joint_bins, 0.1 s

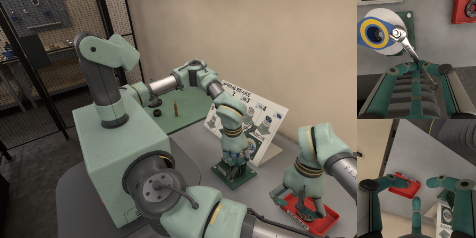R joints 101 63 -98 126 -120 107 120, 388 -298 200, 0 0 -100, 3 100 0, 44, tips 0 -30 132, 26 15 133, -26 15 133. L joints 95 5 -95 112 -126 101 13, 384 -68 177, 11 -4 -99, 44 -89 9, 1, tips 0 12 146, 4 -5 145, -6 -4 146. Torso joints 447. Base. Camera -18 -445 758, 36 74 -57, 86 -50 -10

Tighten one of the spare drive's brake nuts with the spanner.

128 128 128 128 128 128 128 78 128 128 128 128 128 128 128 128 128 129 132 127 132 130 124 116 45 128 128 128 128 128 128 128 128 128 128 128 128 128
